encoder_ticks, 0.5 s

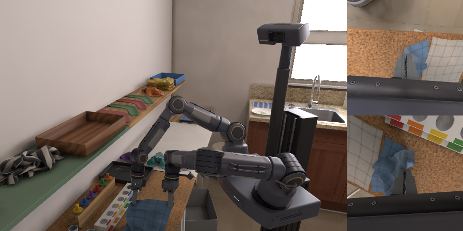R joints 6 60 8 76 -27 35 -155, 609 -154 866, 17 19 -97, -14 -97 -21, 2. L joints -10 79 44 84 99 -79 -129, 453 -61 880, 11 23 -97, 54 80 26, 2. Torso joints 593. Base. Camera 763 884 1670, -30 -89 -33, -95 31 1
2121,2736,2137,2918,1740,2451,285,2,1937,2950,2543,3004,3174,1149,584,2,593,0,0,2048

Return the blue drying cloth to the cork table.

2311,2744,2256,2982,1710,2391,226,0,1806,3057,2498,2924,3143,1119,681,0,594,0,0,2048
